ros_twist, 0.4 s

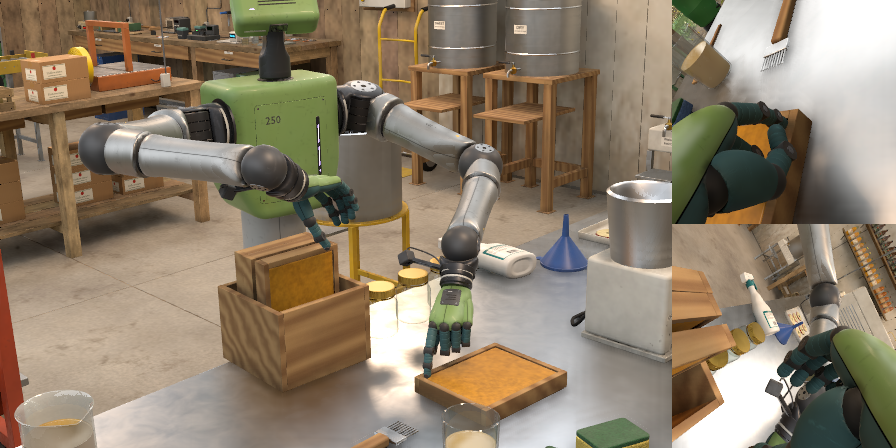R 525 -164 1129, 11 43 -90, -59 76 29, 60, tips 15 9 124, 21 84 126, 4 84 126, -13 84 121, -27 87 109. L 657 -23 881, 6 -7 -100, -64 76 -9, 0, tips 33 -78 94, 29 -107 122, 5 -40 64, -10 -38 59, -22 -37 55. Camera 1857 -992 1626, -81 51 -30, 54 84 -4

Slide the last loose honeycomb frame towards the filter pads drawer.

right_twist: {linear: {x: 0.089, y: 0.016, z: -0.001}, angular: {x: 0.04, y: 0.16, z: -0.50}}
right_gripper: {position: 0.060}
right_thumb: {thumb_x: 0.000, thumb_y: 0.000, thumb_z: 0.000}
right_index: {index_x: 0.000, index_y: 0.000, index_z: 0.000}
right_middle: {middle_x: 0.000, middle_y: 0.000, middle_z: 0.000}
right_ring: {ring_x: 0.000, ring_y: 0.000, ring_z: 0.000}
right_little: {little_x: 0.000, little_y: 0.000, little_z: 0.000}
left_twist: {linear: {x: -0.054, y: -0.099, z: 0.004}, angular: {x: -0.02, y: 0.00, z: -0.32}}
left_gripper: {position: 0.000}
left_thumb: {thumb_x: 0.000, thumb_y: 0.000, thumb_z: 0.000}
left_index: {index_x: 0.001, index_y: -0.005, index_z: -0.003}
left_middle: {middle_x: 0.000, middle_y: 0.000, middle_z: 0.000}
left_ring: {ring_x: 0.000, ring_y: 0.000, ring_z: 0.000}
left_little: {little_x: 0.000, little_y: 0.000, little_z: 0.000}
